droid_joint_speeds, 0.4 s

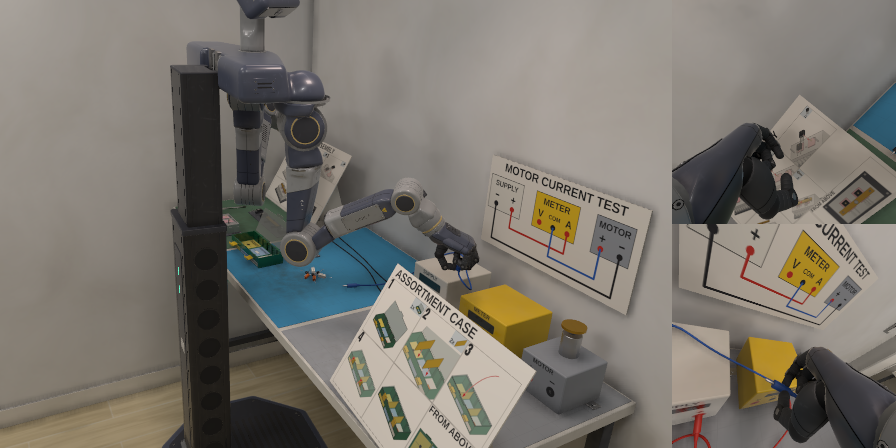R joints 12 6 31 115 9 -77 -10, 405 -428 190, 14 0 -99, 84 -53 12, 0, tips 17 37 105, 19 56 107, 7 45 62, -10 43 56, -22 41 51. L joints 62 8 -1 123 38 -90 -51, 360 443 262, 26 22 -94, -96 4 -26, 12, tips 17 -28 106, 17 -66 108, 6 -43 74, -10 -41 66, -22 -39 59. Torso joints 698. Base. Camera -425 -1477 811, 40 84 -36, 91 -42 4

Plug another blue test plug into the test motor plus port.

[0.15, 0.30, 0.17, -0.40, -0.78, 0.44, 0.83, 1.00, 0.000, 0.000, 0.000, 0.000, 0.000, 0.000, 0.000, 0.000, 0.000, 0.000, 0.000, 0.000, 0.000, 0.000, 0.000, 0.00, 0.00, 0.00, 0.00, 0.00, 0.00, 0.00, 0.87, 0.000, 0.000, 0.000, 0.000, 0.000, 0.000, 0.000, 0.000, 0.000, 0.000, 0.000, 0.000, 0.000, 0.000, 0.000, 0.000, 0.000, 0.000, 0.000]
